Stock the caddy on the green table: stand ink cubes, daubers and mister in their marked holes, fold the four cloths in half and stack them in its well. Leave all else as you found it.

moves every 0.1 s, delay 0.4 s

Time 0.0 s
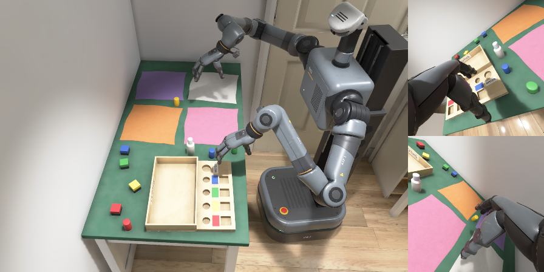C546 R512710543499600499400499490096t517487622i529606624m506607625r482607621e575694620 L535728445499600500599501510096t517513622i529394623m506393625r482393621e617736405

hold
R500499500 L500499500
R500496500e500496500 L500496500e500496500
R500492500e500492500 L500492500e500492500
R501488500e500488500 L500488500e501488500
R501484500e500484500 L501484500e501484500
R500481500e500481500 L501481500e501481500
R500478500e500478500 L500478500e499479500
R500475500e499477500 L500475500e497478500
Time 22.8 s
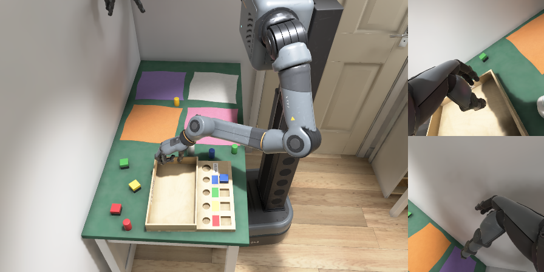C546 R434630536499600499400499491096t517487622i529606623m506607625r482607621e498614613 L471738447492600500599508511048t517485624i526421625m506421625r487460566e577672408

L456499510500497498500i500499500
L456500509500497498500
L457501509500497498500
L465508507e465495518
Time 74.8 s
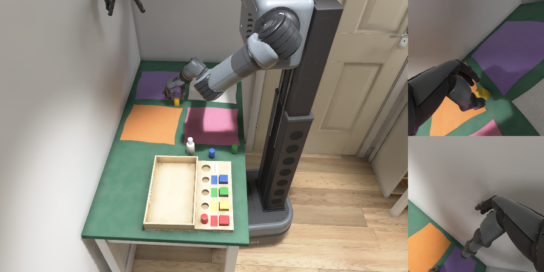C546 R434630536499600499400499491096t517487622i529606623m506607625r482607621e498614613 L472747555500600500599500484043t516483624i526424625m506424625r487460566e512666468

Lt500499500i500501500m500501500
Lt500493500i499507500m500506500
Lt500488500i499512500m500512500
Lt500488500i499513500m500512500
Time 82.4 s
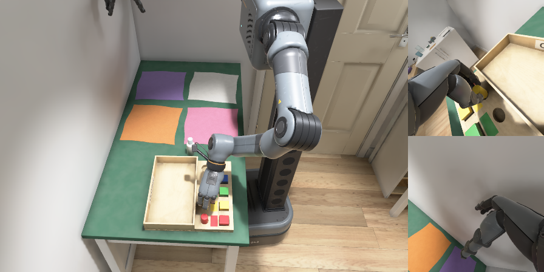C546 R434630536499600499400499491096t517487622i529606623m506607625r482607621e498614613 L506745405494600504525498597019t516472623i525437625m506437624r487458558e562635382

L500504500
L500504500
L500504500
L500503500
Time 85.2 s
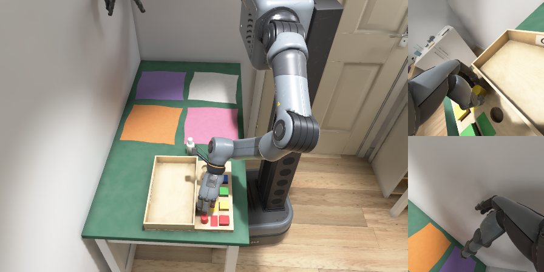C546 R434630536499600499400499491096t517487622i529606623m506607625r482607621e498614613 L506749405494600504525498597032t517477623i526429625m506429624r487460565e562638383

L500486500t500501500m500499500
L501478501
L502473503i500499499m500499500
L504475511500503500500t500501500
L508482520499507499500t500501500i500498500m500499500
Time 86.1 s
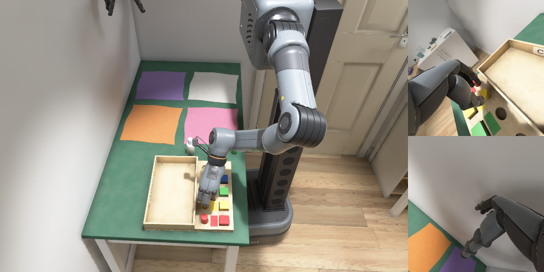C546 R434630536499600499400499491096t517487622i529606623m506607625r482607621e498614613 L507737407494600504527498596034t517478623i526428624m506428624r487460566e564630381

L518500541499514500500e502520506
L518501540499514499500i500498500m500499500e502522508
L518501540500513499500t500501500i500499500e502523509
L518500540500513499500i500499500m500498500e502523510
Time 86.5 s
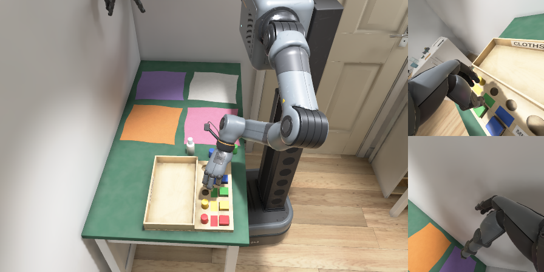C546 R434630536499600499400499491096t517487622i529606623m506607625r482607621e498613613 L513735419496600503541499591036t517479623i526427625m506427624r487460566e566634382

L519500541499514499500t500501500e502525512
L518500540499514499500t500502500i500499500e501524513
L518500540500513499500e500524514
L518500539500513499500i500498500m500499500e499524516
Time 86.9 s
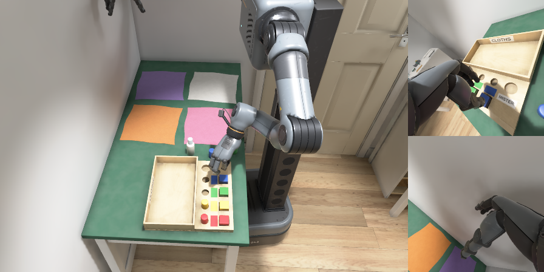C546 R434630536499600499400499491096t517487622i529606623m506607625r482607621e498614613 L521735439498600502561500579039t516481623i526425625m506426624r487460566e566643385

L516501537499514499500i500499500e499522516
L514502533500513500500e498519515
L513510527500508500500
L510517520
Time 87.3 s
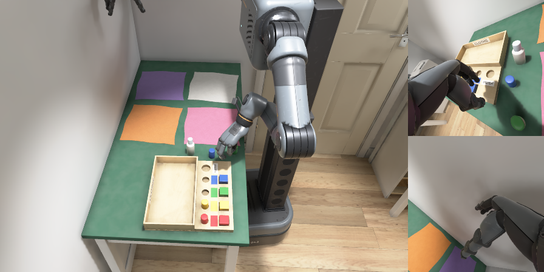C546 R434630536499600499400499491096t517487622i529606623m506607625r482607621e498613613 L530735457499600501576500565042t516482623i526424625m506424624r487460566e567654391

L507518513
L504514507
L502508502
hold
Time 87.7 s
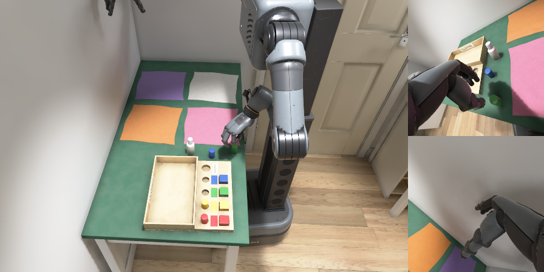C546 R434630536499600499400499491096t517487622i529606623m506607625r482607621e498614613 L536737471500600500586501551043t516483623i526423625m506423625r487460566e566664399

L500500500
hold
hold
L500502500
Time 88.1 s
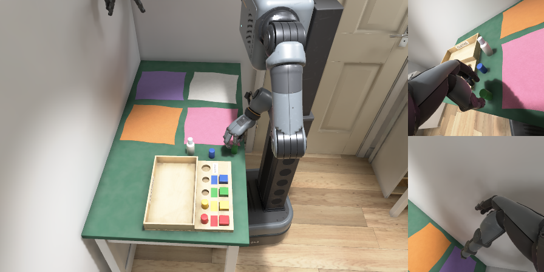C546 R434630536499600499400499491096t517487622i529606623m506607625r482607621e498614613 L538743475500600500586500551043t516483623i526423625m506423625r487460566e567668403

L500505500
L500508500
L500510500i500501500m500501500
L500512500e496503503
L500511501
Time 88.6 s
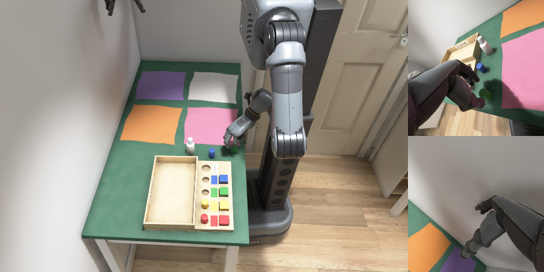C546 R434630536499600499400499491096t517487622i529606623m506607625r482607621e498614613 L538743475500600500586500551043t516483623i526423625m506423625r487460566e567668403

L500509501
L500506501
L500503500
hold
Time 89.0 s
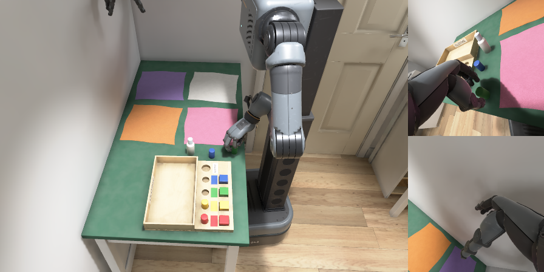C546 R434630536499600499400499491096t517487622i529606623m506607625r482607621e498614613 L538748475500600500586500551043t516483623i526424625m506424625r487460566e567669404

hold
Lt500497500i500504500m500503500
Lt500492500i499509500m500508500
Lt500488500i499513500m500512500
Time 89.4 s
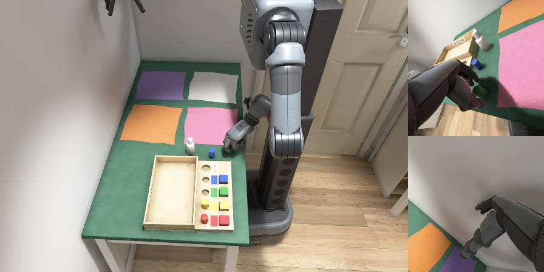C546 R434630536499600499400499491096t517487622i529606623m506607625r482607621e498614613 L538750475500600500586500551042t516483623i526424625m506424624r487460566e567670405

Lt500489500i499513500m500512500
Lt500490500i499507499m500505500
Lt501502500i500502499m500502500
Lt501497499i500504499m500501499
Lt501494498i500505499m500503499r500500497
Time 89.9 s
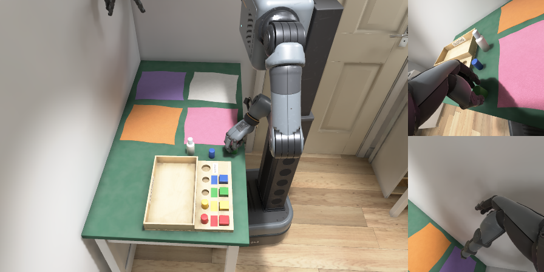C546 R434630536499600499400499491096t517487622i529606623m506607625r482607621e498614613 L538750475500600500586500551024t516474623i525435625m506434625r487460566e567670405

hold
Lt501492498i500505499m500503499r500500497
Lr500500497
Lr500500497
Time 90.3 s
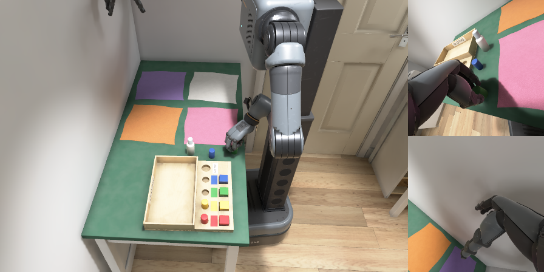C546 R434630536499600499400499491096t517487622i529606623m506607625r482607621e498614613 L538750475500600500586500551020t517474624i525437625m506437625r487460566e567670405

Lt501494499r500500497
hold
Lr500499498
L500499500
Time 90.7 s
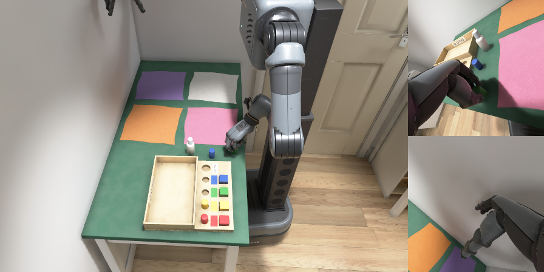C546 R434630536499600499400499491096t517487622i529606623m506607625r482607621e498614613 L538750475500600500586500551019t516473623i525438625m506437625r487460562e567670405

L500494500
L500489500
L500482500
L500476499
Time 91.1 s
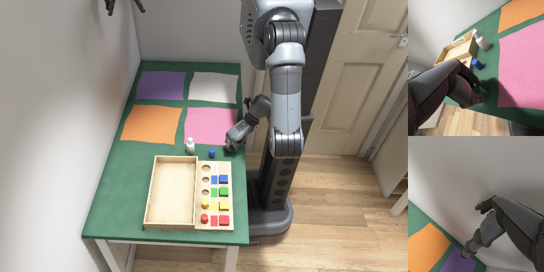C546 R434630536499600499400499491096t517487622i529606623m506607625r482607621e498614613 L538750475500600500586500551019t516473624i525438625m506437625r487459559e567670405

L497471495e498490489
L494470490500499500500e496487486
L489480482500494500500
L485492475500488500500
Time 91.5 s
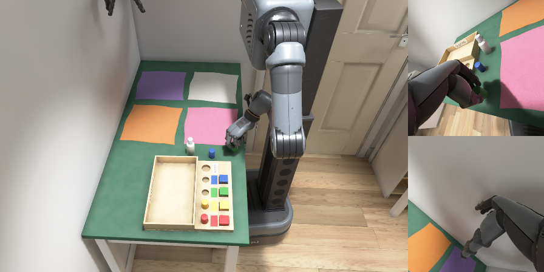C546 R434630536499600499400499491096t517487622i529606623m506607625r482607621e498614613 L538744475500600500586500551019t516473624i525438625m506437625r487459559e567669404

L481498469500485500500
L479500466499485500500
L478500463499485500500e497482487
L479500463500486500500e496481487
